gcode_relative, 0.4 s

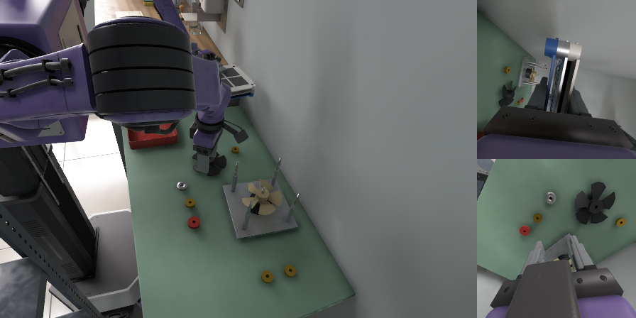R 405 -159 156, 0 0 -100, 51 86 0, 54. L 529 210 203, 44 -90 -1, 1 0 100, 36. Base. Camera 288 -655 696, 27 64 -71, 96 -27 13

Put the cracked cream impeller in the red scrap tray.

T1 G91 G1 X76.7 Y-42.4 Z17.4
T2 G91 G1 X0.0 Y0.0 Z0.0 A0.0 B0.0 C0.0 S0.0
